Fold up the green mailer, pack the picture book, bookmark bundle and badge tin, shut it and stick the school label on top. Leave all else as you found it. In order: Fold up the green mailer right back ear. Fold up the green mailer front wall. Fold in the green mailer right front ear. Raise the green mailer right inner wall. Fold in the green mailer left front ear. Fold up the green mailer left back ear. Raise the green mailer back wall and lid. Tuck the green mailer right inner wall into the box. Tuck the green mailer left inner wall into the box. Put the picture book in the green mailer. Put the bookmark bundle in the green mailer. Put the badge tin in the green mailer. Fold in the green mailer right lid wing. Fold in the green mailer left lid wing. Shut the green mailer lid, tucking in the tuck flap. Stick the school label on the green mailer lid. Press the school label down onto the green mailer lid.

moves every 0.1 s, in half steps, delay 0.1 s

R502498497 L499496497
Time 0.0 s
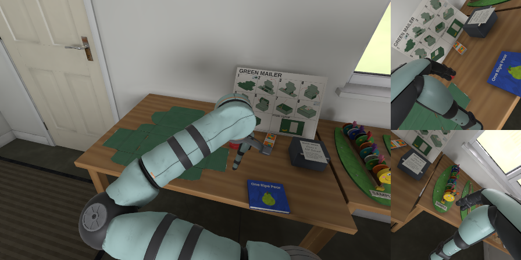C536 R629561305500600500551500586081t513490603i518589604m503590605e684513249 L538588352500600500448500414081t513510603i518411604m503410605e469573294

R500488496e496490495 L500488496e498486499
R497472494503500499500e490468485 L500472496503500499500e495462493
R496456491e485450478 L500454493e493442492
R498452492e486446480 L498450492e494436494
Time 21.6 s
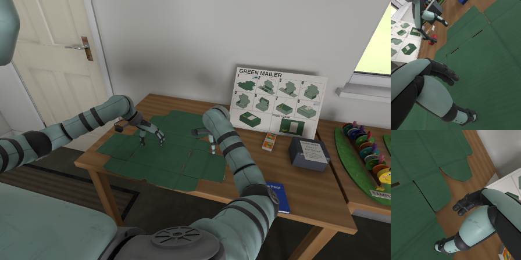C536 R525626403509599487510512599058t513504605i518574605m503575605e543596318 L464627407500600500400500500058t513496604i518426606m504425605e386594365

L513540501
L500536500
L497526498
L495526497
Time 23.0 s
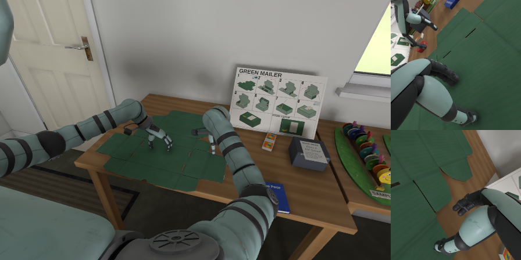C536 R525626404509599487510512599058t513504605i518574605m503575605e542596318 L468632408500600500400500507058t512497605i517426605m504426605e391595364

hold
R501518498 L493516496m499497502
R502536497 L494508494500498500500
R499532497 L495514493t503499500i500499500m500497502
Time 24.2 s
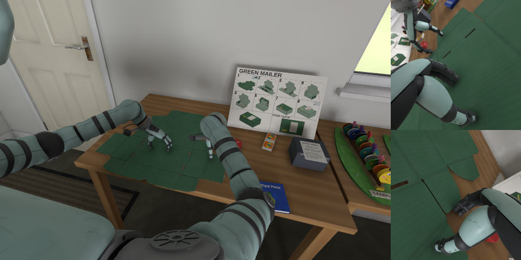C536 R523632404508599488510511599058t513504605i516574605m503575605e541599317 L467632407501600501400501507058t511496604i518425605m503426605e390596364

R495478501501502522500 Lm502496502
R490470501503502527500 Lt507498501m502495502
R486464504504502530500i503501501
R478462506503500527500
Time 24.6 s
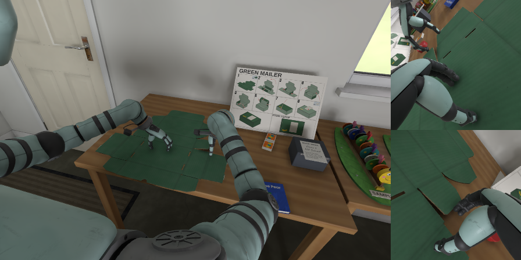C536 R522627404491599489511512599058t513504605i516574605m503575605e542598317 L468632407501600501400500507058t511497605i518426605m503427605e389595364

R470462508501500519500i504501501 Lt506497500
R465464510500498516500i505500500 Lt502498500i500501500m500495501
R458470513501494514500 Lt499492500i500505500m499499500
R454480515499484502500 Lt499484500i500510500m499502500
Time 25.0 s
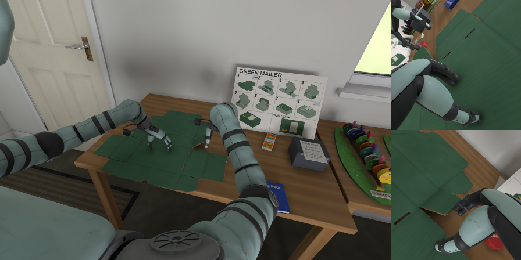C536 R517619406477597491510511599059t513504605i517575606m503575605e542596318 L467632407501600501400501507059t515499605i518426605m504429605e389596364

R452488516498474492500i505500500 L496522500t499485500i500508500
R449500517496468486500 Lt499488500i500506500m500499500
R451512518496466484500 Lt499492500i500503500
R453522517497466485500 Lt499494500i501502500m500498500
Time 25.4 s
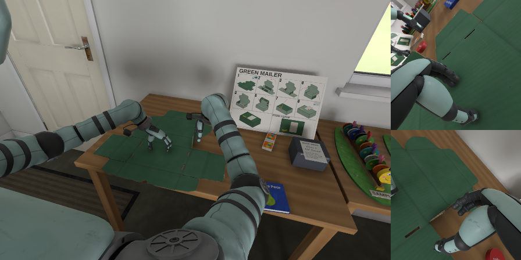C536 R507614409486598489492510599059t513504605i522576605m503575605e537593324 L467632407500600501400500506055t514496604i517428605m503429605e390595364

R459532516497468485500i498498501 Lt499497500i501501500
R466536515499470490500i497497501 Lm500498501
R470530515499472497500i497499500 Lt498498501i500500501
R476530514500474500500i498499500
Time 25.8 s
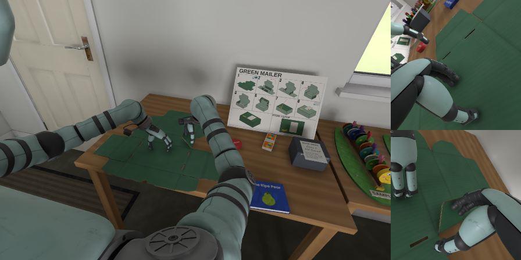C536 R499621412497599487470512595058t513504605i521574606m503575605e531592329 L467633407500600500400500507055t515495604i518427605m504429604e390595364

R480532511500476500500i498500500 Lt498499500
R484530507500484500500 Li500499500m500497500
R491524504i499501500
R496514502500498500500i499501500 Lt498500500
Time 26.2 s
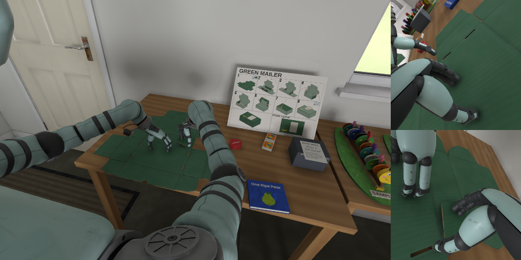C536 R495627414499599486457512589058t513504605i518573606m503575605e526592331 L467632407501600500400501507055t515495604i518427605m503428605e390595364

R502498501500502500500
R513468494500516500500i499501500
R531442486499530502500
R555434476496544507500i500501499
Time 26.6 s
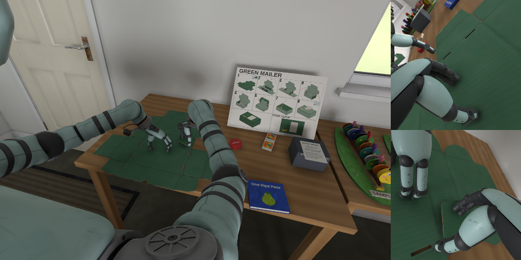C536 R497624413498599487464512592058t513504605i517574606m503575605e527592330 L467632407501600500400501507055t515495604i518427605m504427605e390595364

R571440472496548511500
R550464480497530510500i501500500
R517488494498510503500
hold
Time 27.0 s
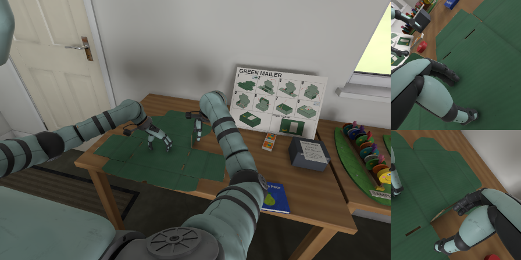C536 R508613409488598487489512599059t513504605i518575605m503575605e537591326 L467632407501600500400501507056t514495604i518428605m504427605e390595364

R496500502500500500500
R499500502
hold
hold
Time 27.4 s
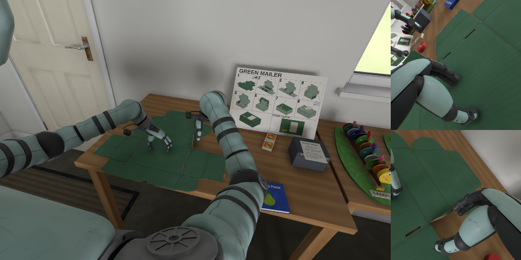C536 R508613409488598487489512599058t513504605i518574605m503575605e537591326 L467632407501600500400501507056t515495604i518427605m504427605e390595364

R499494458500498500500
R496486419501492498500
R481492420505478496500
R463502435507464492500
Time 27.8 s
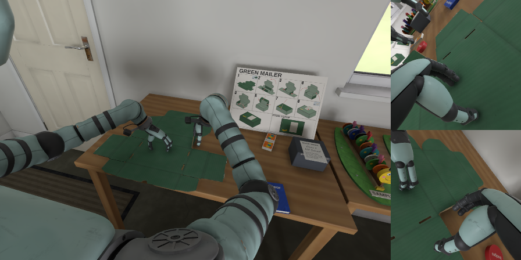C536 R507612398490599488484510598058t513504605i518574605m503575605e542594320 L467632407501600500400500507056t515495604i518427605m504427605e390595364

R453510445508454491500
R447512451509450492500
R447514451510448490500
R447514451510448490500
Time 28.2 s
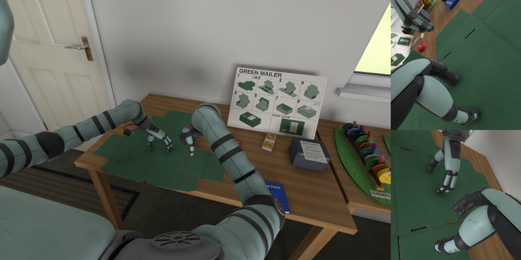C536 R497614386500600494453505588058t513504605i518574605m503575605e545599314 L467632407501600500400501507056t514495604i518428605m504427605e390595364

R447514451512448491500
R447514451512448491500e489524487
R447512451510450490500e486522492
R450514451510450490500e488520493
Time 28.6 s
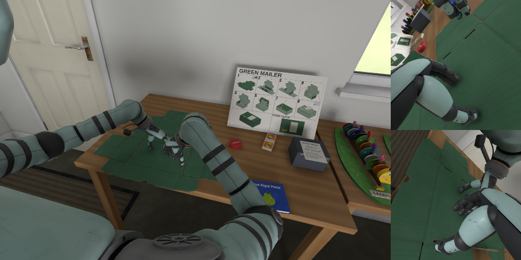C536 R486617375509599506423503563058t513504605i518574605m503575605e544604310 L467632407501600500400501507056t514495604i518428605m504427605e390595364

R451516449509452492500e489518491
R453518445508456493500e490520490
R459528435506470494500e493528475
R469538429502486497500e495534460
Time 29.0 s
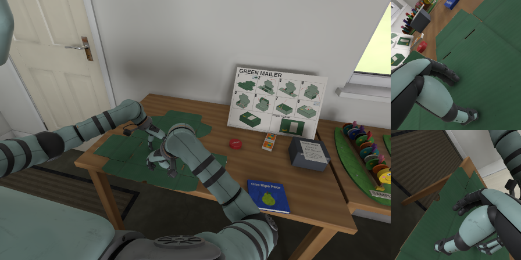C536 R475621363511598517406505534058t513504605i518574605m503575605e542608308 L467632407501600500400501507056t514495604i518428605m504427605e390595364

R485524454
R495508485
hold
hold
